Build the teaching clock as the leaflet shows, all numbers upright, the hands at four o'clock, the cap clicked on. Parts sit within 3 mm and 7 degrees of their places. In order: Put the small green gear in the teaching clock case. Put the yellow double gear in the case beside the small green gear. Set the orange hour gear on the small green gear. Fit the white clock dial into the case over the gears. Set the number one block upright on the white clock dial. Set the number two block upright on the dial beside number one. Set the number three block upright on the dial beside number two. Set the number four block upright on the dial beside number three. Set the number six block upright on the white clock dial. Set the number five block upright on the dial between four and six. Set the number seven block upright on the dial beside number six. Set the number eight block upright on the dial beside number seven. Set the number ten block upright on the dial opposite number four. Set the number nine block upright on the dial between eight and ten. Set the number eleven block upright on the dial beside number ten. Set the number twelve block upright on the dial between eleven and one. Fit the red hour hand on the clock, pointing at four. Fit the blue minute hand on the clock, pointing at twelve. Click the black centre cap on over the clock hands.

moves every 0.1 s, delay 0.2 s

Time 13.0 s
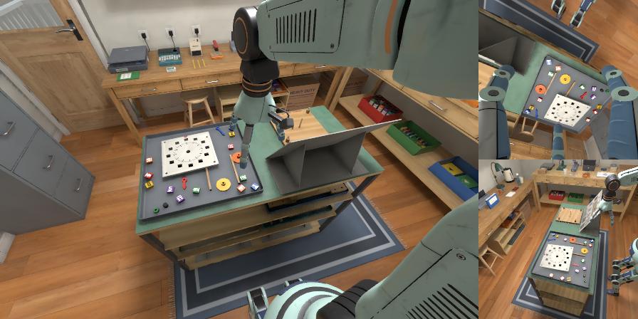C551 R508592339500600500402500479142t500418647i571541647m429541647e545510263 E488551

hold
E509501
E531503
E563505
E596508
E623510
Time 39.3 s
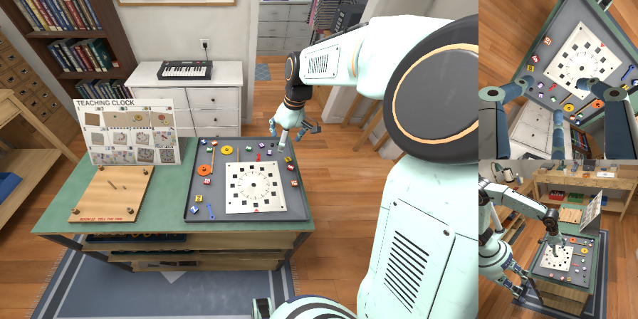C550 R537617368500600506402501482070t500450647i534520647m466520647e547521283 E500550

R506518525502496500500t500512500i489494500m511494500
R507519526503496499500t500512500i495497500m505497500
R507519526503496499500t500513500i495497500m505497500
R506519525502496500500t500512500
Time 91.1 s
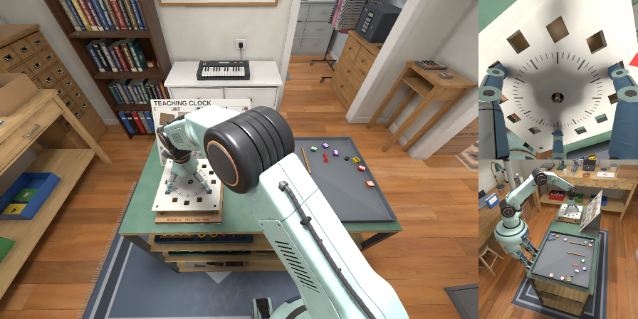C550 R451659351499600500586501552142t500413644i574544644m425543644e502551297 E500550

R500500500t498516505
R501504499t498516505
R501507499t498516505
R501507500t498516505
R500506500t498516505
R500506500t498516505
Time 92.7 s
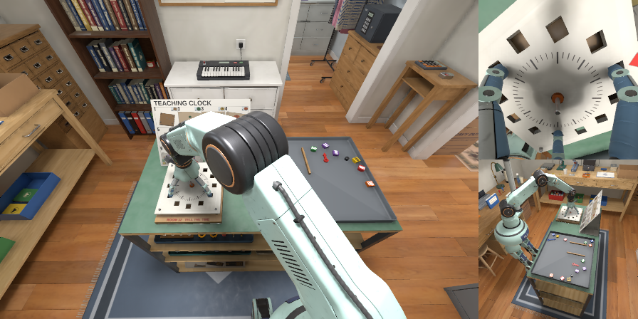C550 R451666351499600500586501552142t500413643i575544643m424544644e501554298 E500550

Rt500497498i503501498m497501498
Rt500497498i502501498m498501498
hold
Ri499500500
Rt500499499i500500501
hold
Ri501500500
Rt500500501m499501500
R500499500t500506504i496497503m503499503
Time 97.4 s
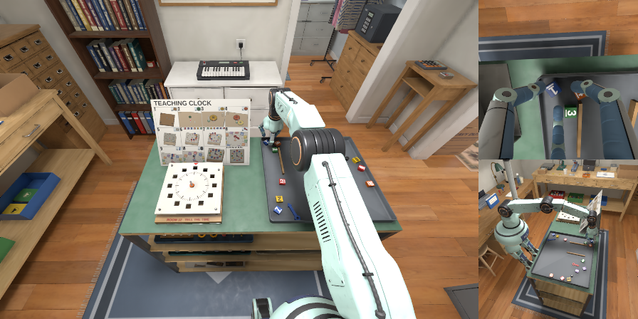C550 R537665423499599517585510449047t500469647i527516646m473516646e545584327 E500550

R496504498500517503500t500500501i501500501m499501501
R496511498500513502500t500503499i497498499m503498499
R498517499500507501500t500499501i501500501m499500501
R499516500t500499500
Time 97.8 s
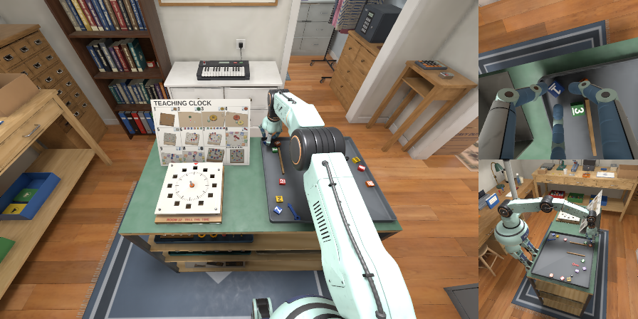C550 R535666422499598517573513433039t500472647i524514646m476514646e544583327 E500550

R500510500t500504501i497498501m503499501
R500505500t500505500i496498500m504498500
Rt500505500i495498500
Rt500506500i495497500m504497500
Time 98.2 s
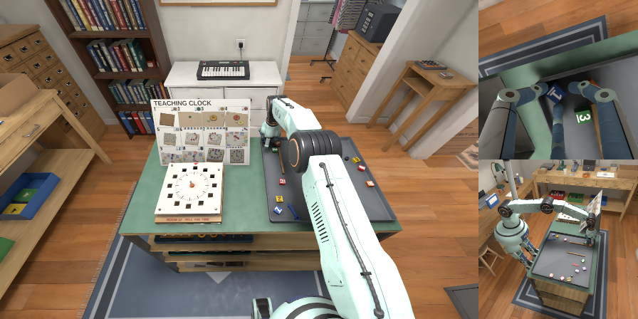C550 R535672421499598517570513430038t500473647i524513647m476513647e544585327 E500550

Rt500501500i495498500m500499500
Ri495497500
Ri495497500m500500499
Rt500505498i498499498m504498498
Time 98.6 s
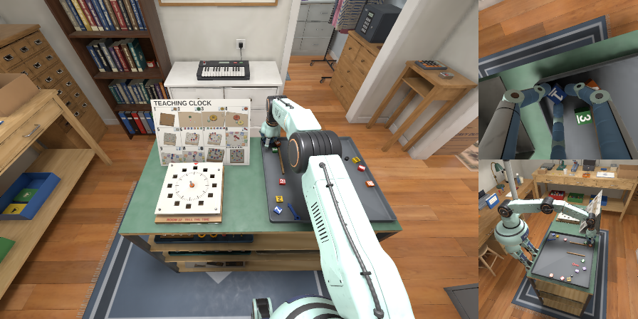C550 R535672422499598517570513430029t500477648i517510647m479512647e544586327 E500550

Rt500509497i494497497m509495497
Rt500510497i493496496m510494497
Rt500508497
Rm509494496
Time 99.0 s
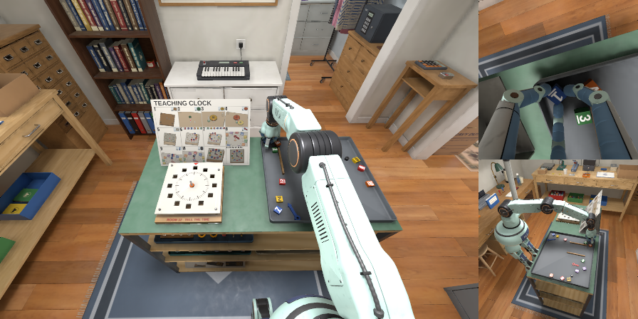C550 R535672422499598517570513430027t500478647i516510647m479512647e544586327 E500550

Rm509493496
hold
hold
R500492500
R500482500
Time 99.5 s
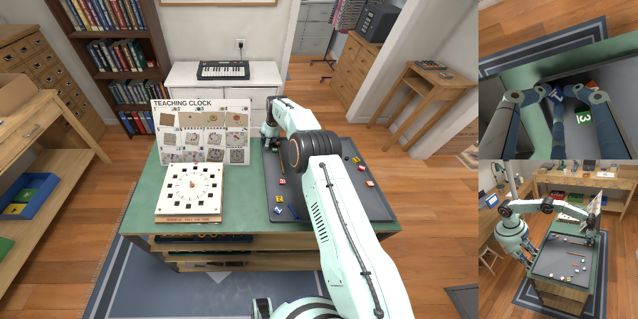C550 R535672422499598517570513430026t500479647i515510646m480512647e544586327 E500550

R500465500
R499453497500499500500
R494449485499494499500
R488454471498488498500
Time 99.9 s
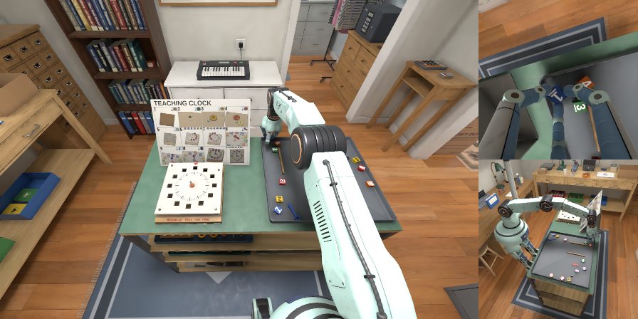C550 R535661422499598518570514430026t500479647i515510646m480512647e544581326 E500550

R481468457498482497500
R477486447497477497500t500508497i492494496m511492495
R475496444497475497500t500509496i491494495m512491494
R474499444497474497500i490494495
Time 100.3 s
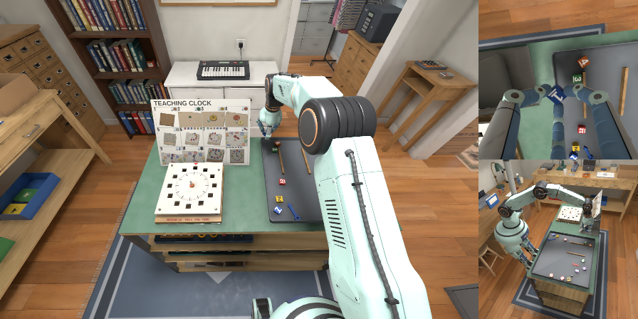C550 R529645407498599516584510447026t500479647i515509646m480512647e542557317 E500550

R471500449496471497500
R469501457496469497500i491494495
R467502466496467497500
R468501474496467497500
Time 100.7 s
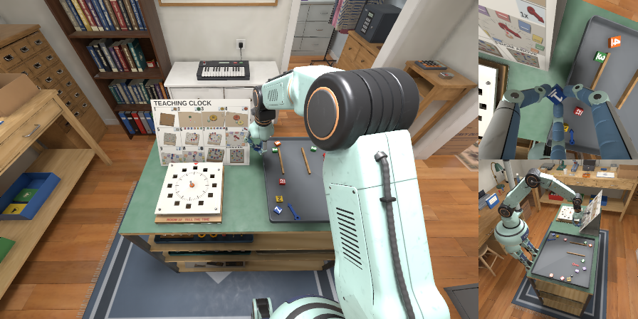C550 R517644384498599512599504485025t500479647i514509646m480512647e538539304 E500550

R468501481496467498500
R468500486496467499500i494495497
R467500491497467499500
R468500495497468500500
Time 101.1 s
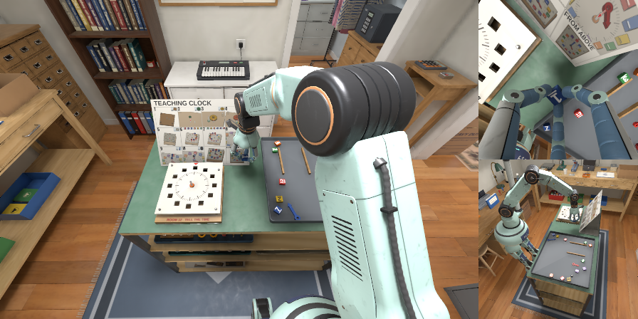C550 R503644373497600506594501535023t500479646i513508645m480512646e532536299 E500550

R468501497497467500500
R468500500497467500500
R467500502497467501500i495496497m511490494
R468500502497467502500
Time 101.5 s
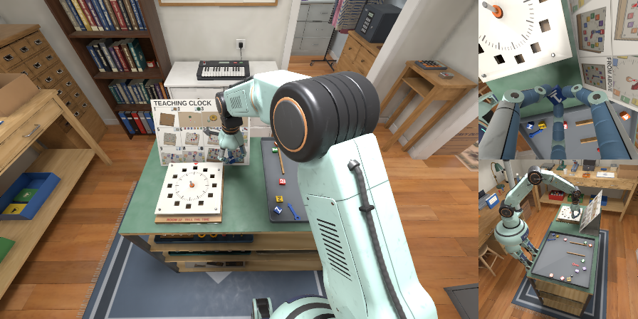C550 R489644370497600500566502575023t500479646i513508645m481512646e525540301 E500550

R469501502498467502500
R468502502498468502500
R468507502498469503500
R470515502498470503500
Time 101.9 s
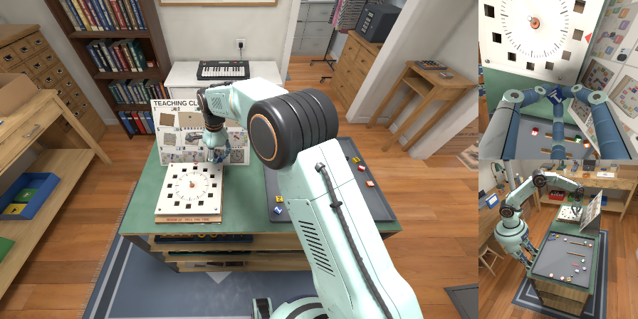C550 R475644371497600494521506598023t500479646i513508645m481511646e518548304 E500550

R476525502498475503500i497497499m510491495
R483531502499482502500i496496498m511490494
R491526501499490502500i497497499m510490495
R497517500500497501500t499507498i499498500m508492496
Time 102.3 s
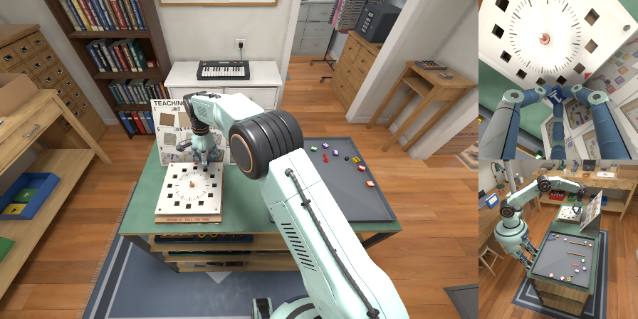C550 R463652372496599489480510597023t500479646i513508645m481511646e510560308 E500550

R500508501
R500503500i499498499
Rt499508497
hold
